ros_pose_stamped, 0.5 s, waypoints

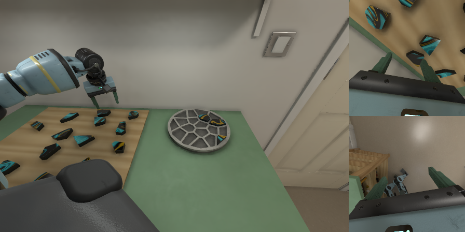R 306 -459 142, 0 1 -100, -50 -87 0, 110. L 412 645 81, 9 16 -98, -94 34 -3, 76. Base. Head 40 38. Camera 204 56 424, 60 51 -61, 64 -77 0
right_pose: {position: {x: 0.3064, y: -0.4589, z: 0.1421}, orientation: {x: -0.966, y: 0.257, z: 0.002, w: 0.002}}
right_gripper: {position: 0.1100}
left_pose: {position: {x: 0.4119, y: 0.6451, z: 0.0807}, orientation: {x: -0.575, y: 0.813, z: 0.040, w: 0.082}}
left_gripper: {position: 0.0765}
base: {forward: 0.0000, left: 0.0000, turn_left: 0.000}
head: {pan: 0.700, tilt: 0.662}

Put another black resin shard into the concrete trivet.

right_pose: {position: {x: 0.3066, y: -0.4589, z: 0.1420}, orientation: {x: -0.967, y: 0.257, z: 0.002, w: 0.002}}
left_pose: {position: {x: 0.3914, y: 0.6782, z: 0.0526}, orientation: {x: -0.545, y: 0.832, z: 0.058, w: 0.085}}
